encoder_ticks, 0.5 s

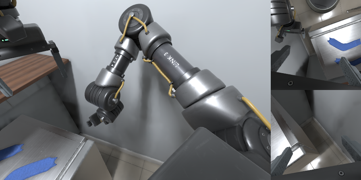R joints 113 11 -130 131 -59 -41 16, 514 -134 1013, 61 8 -79, 14 -99 0, 110. L joints 157 -8 -135 89 -27 67 -160, 460 -7 1325, 0 0 -100, 0 100 0, 110. Torso joints 796. Base. Head -38 41. Camera 120 -52 1501, 60 -47 -65, -62 -79 0
3330,2173,570,3534,1374,1587,2234,110,3839,1952,507,3055,1746,2815,223,110,796,0,0,2048,1613,2509

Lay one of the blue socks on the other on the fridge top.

3326,2173,571,3524,1377,1592,2223,110,3834,1952,500,3050,1747,2815,217,110,796,17,0,2074,1613,2510
